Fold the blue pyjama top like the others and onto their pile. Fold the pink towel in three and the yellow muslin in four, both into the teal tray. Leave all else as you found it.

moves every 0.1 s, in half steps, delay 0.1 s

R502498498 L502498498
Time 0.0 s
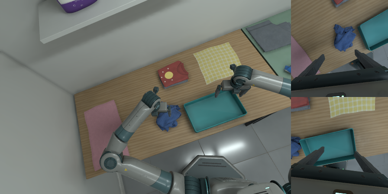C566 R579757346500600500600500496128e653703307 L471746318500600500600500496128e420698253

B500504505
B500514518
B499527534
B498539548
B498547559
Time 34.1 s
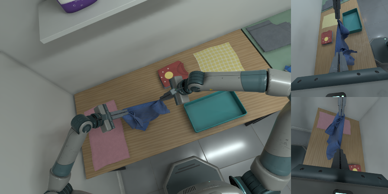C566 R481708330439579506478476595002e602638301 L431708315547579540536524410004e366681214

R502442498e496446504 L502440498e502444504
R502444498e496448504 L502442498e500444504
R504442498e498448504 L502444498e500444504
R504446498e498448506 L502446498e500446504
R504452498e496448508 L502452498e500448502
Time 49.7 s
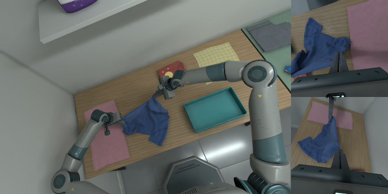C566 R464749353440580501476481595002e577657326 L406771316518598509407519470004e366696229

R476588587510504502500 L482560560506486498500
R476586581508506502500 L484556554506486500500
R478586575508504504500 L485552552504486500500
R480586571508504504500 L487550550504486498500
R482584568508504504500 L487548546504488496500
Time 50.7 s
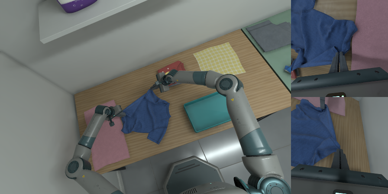C566 R455784382438578510480471594002e562695332 L400792335520597517414526455004e373707241

R487578548506504504500 L491536532504486496500
R489574544508504502500 L493532528504488496500
R493552530 L495522518
R500528516 L498510510502494500500
L500502502
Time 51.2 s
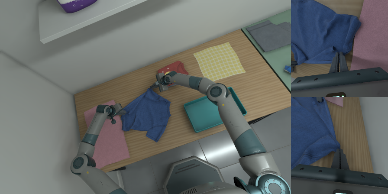C566 R452797390437576514481468593002e555711329 L398798341521596520418528450004e376712244

hold
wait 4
L500496498
hold
hold
R504498498500500502524 L500498500500500500524
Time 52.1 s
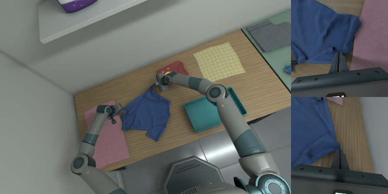C566 R452797390437576514482468593002e555711329 L398799341520596521419528449004e376712244

hold
hold
hold
R506488496502500500503 L500490496500500500504
R514472494 L498474492
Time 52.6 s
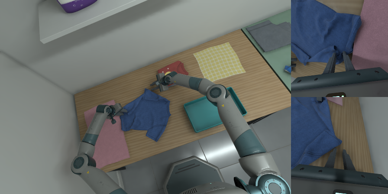C566 R453797390437576514482468593029e555711329 L398798341520596521419528449032e376712244

R524458493500500500503 L494458490500500500504
R530448491500500500500 L492448488
R532450487502494496500 L494448490500492498500
R527456479508484490500 L502454492496480498500
R523462475510474484500 L508460496492468496500e502478510
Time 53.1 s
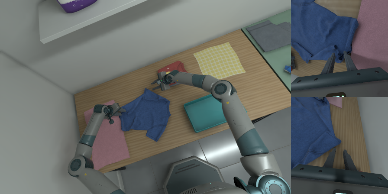C566 R457790389437576514480467592032e562702331 L396791339520596521420529448036e373708242

R521466471515468480500 L512462498490460496500e504478512
R521468471515466480503 L514464500488456496500e507476518
R521466469517466480500 L514466500488456496500e508476516
R523466471517466478500 L514464500488456494500
R521468471517466478500 L514466500490456494500
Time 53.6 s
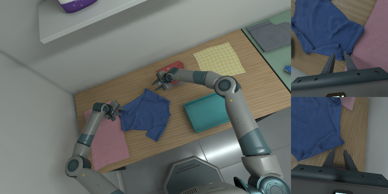C566 R461783384445583510457462582035e563692332 L398784339518596520438526426036e374703243

R521468471515466478500 L514466500490456494500
R521468469515466478500 L514466500488456496500
R521468469517466478500 L514464500488456496500
R521468469517466480500 L514464500488456496500
R521468469517466480503 L514466498488456496500
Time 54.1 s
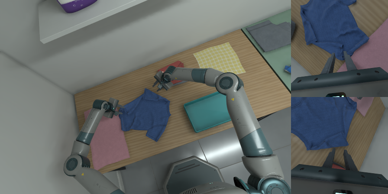C566 R464777378456589508434462565035e562683331 L400778340516597517465522409036e374699245

R521466471515466480500 L514466498490456496500
R521468471515466478500 L514464500490456496503
R521468471517466478500 L514466500490456494500e511480520
R519474475515472482500 L512470500490464496500
R515482482508482488500 L508480498494476498500
